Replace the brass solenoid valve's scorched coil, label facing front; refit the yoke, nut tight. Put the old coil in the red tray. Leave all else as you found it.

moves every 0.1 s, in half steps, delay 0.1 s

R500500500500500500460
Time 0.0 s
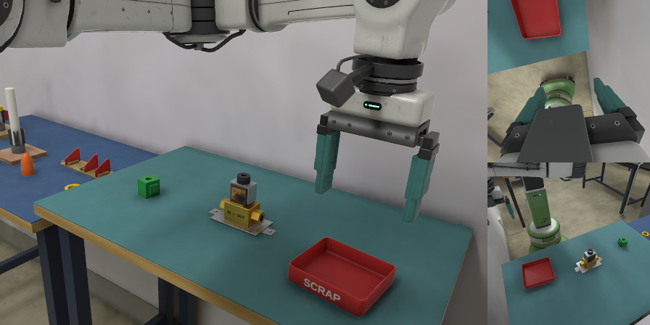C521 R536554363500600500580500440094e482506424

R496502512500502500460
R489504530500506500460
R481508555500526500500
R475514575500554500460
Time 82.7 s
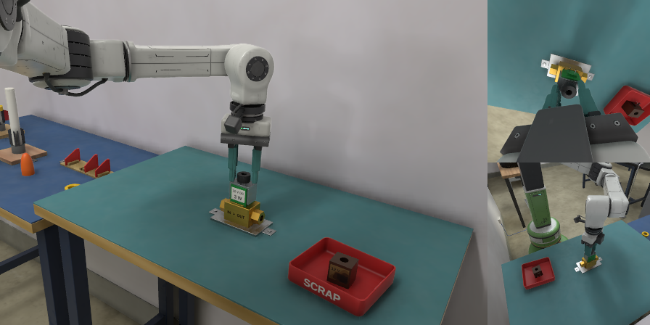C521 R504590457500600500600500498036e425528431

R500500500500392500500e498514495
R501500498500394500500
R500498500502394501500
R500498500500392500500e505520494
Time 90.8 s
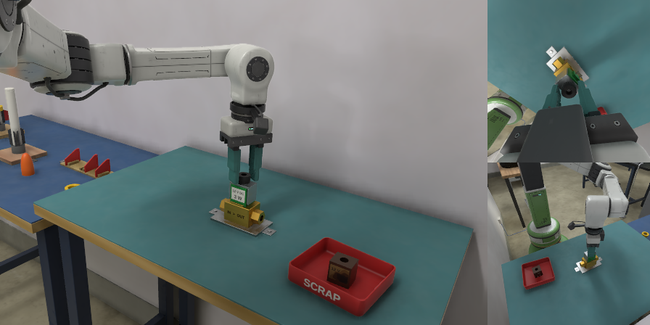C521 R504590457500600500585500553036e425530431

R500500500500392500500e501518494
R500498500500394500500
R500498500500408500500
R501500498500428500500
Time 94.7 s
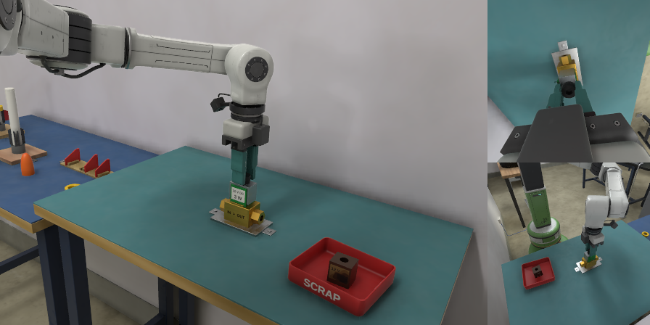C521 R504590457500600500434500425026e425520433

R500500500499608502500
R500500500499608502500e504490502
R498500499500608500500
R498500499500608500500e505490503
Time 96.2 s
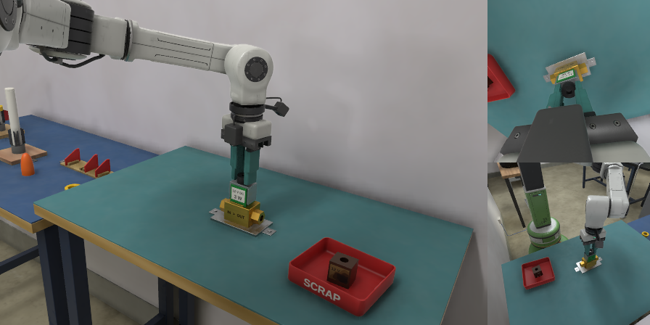C521 R504590457500600500429500570026e426516434

hold
hold
R502498501500490500500
R502498501500468500500
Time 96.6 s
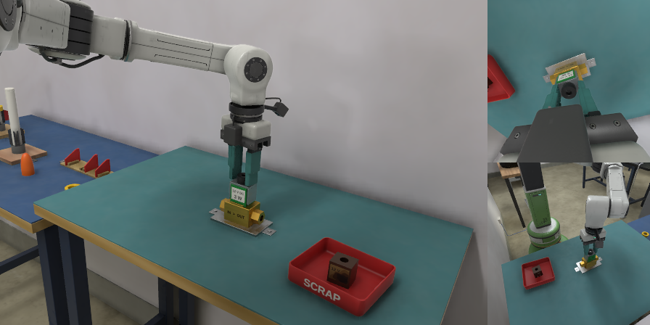C521 R504590457500600500429500570036e425516434

R501500498500442500500
R498500499500416500500
R498500499500400500500e498504499
R500500500500394500500
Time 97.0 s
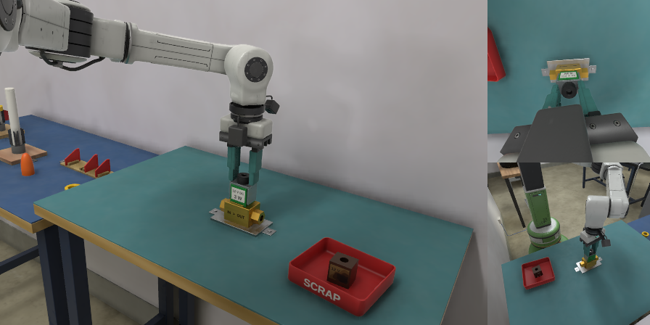C521 R504590457500600500407500538036e425517434

R503498499500392500500
R501500498499392502500e503506499
R500498500500392500500
R500500500500394500500
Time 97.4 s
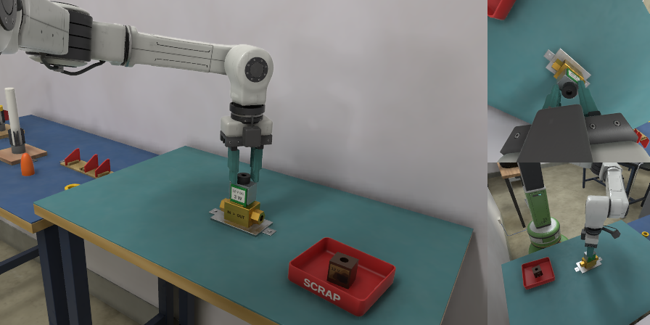C521 R504590457500600500407500462036e426519434

R498500499500392500500e501510498
R500500500500392500500
R500498500500392500500e503508499
R500500500500392500500
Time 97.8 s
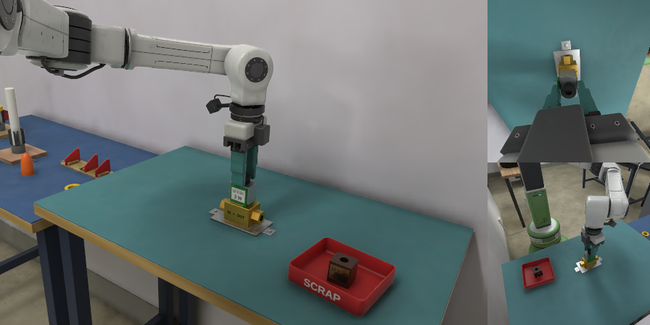C521 R504590457500600500461500408036e425521433

R500498500500392500500e501508498
R501498498500394500500
R500500500500394500500
R498502499500392500500e501512498
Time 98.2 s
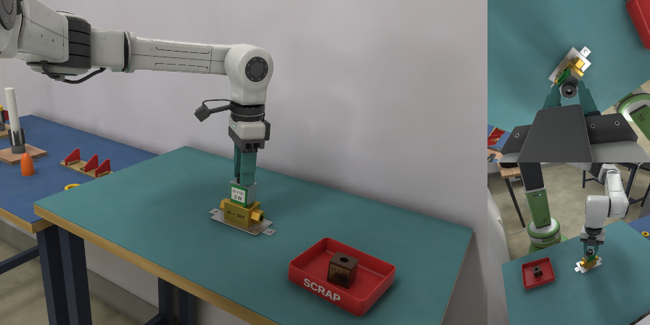C521 R504590457500600500537500407036e425523433

R498500499500392500500
R500498500500392500500
R500498500500392500500e502514496
R500498500500392500500
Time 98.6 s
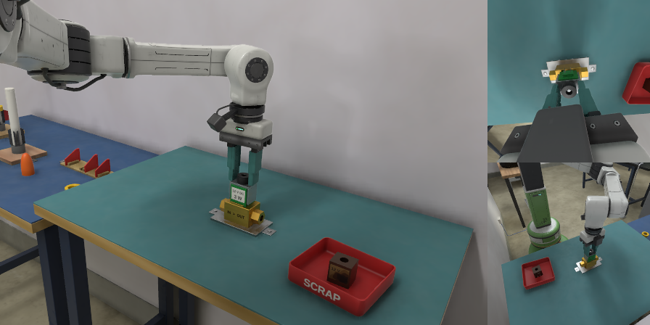C521 R504590457500600500595500469036e425527432

R501500498500392500500e500514496
R501500498500392500500
R500500500500392500500e500512496
R500500500500394500500
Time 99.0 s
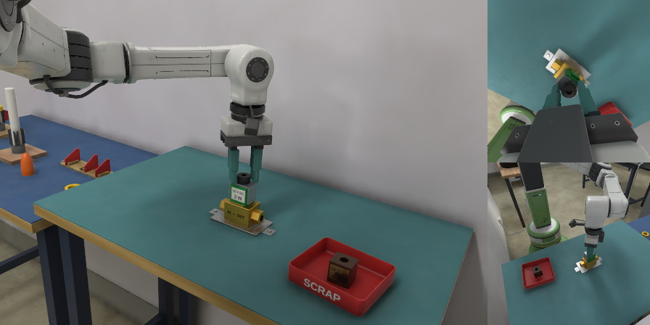C521 R504590457500600500593500536036e425529431

R500498500500394500500
R500500500500392500500e501518494
R500500500500398500500
R500498500500418500500
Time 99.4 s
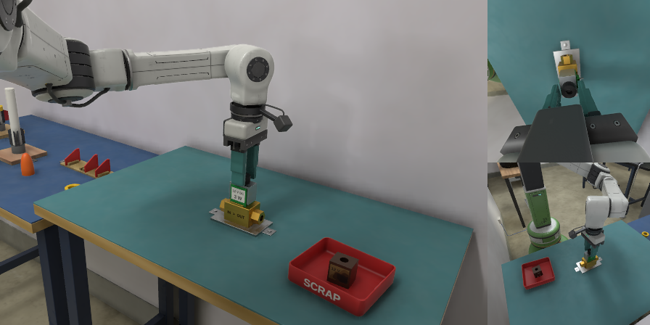C521 R504590457500600500542500591036e426533430

R501498498500442500500
R498500499502470501500
R500500500
hold
